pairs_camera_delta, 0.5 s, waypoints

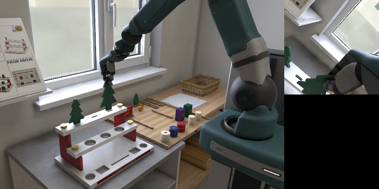R -144 -55 1038, -6 93 37, -74 -29 61, 0, tips 15 36 124, 16 53 126, 6 45 63. Base. Camera 1439, 3 -94 -35

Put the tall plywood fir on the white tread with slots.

position x=+1 y=-1 z=+1 rotation rx=-0.1 ry=-0.1 rz=+0.1 grip=+1 thumb thumb_x=+1 thumb_y=+10 thumb_z=-3 index index_x=+1 index_y=-10 index_z=-4 middle middle_x=+0 middle_y=+0 middle_z=+0 | base forward=+54 left=+0 turn_left=+0.0
